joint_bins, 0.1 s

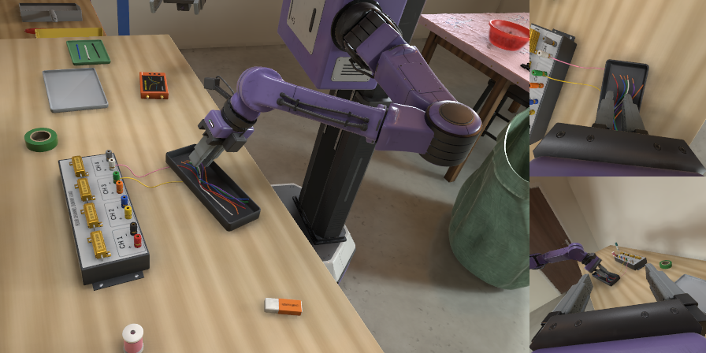R joints 133 62 35 132 70 -26 44, 445 -47 225, 32 94 -7, 93 -33 -15, 94. L joints -52 81 -136 134 51 72 -50, 434 319 48, 43 -17 -89, -86 -38 -34, 18. Torso joints 649. Camera 605 1040 630, -32 -71 -63, -95 28 16

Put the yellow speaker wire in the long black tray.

128 128 128 128 128 128 128 255 128 128 129 128 128 129 127 49 128
